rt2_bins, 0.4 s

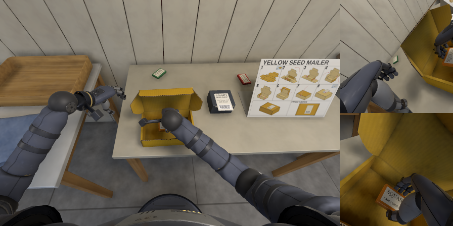R 492 15 65, -1 -1 -100, 100 9 -1, 51, tips 15 13 124, 21 79 126, 4 79 125, -12 78 122, -28 74 109. L 525 227 178, 22 -13 -97, -84 48 -26, 63, tips 15 -8 125, 21 -86 125, 4 -86 126, -12 -86 121, -28 -88 109. Base. Head 0 55. Camera 124 0 686, 57 0 -82, 0 -100 0

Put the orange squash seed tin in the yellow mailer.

0 129 129 97 128 128 127 160 128 129 128 128 127 127 129 127 128 128 128 128 128 128 128 128 128 128 128 128 128 89 128 128 128 128 128 128 128 128 128 128 128 128 128 128 128 128 128 128 128 128
